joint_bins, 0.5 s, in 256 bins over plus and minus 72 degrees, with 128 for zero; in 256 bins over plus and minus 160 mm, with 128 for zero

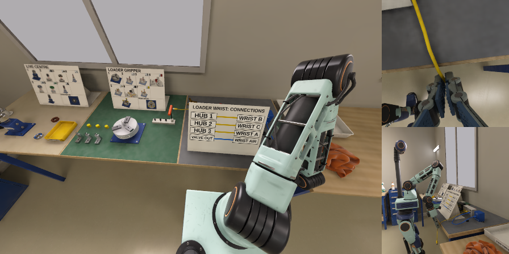R joints 25 55 -39 138 109 48 14, 249 -257 820, 30 3 -95, 14 -99 1, 4. Torso joints 430. Base. Camera -5 141 1559, 62 5 -79, 8 -100 0

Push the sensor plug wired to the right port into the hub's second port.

126 120 123 129 115 125 132 0 128 128 128 128
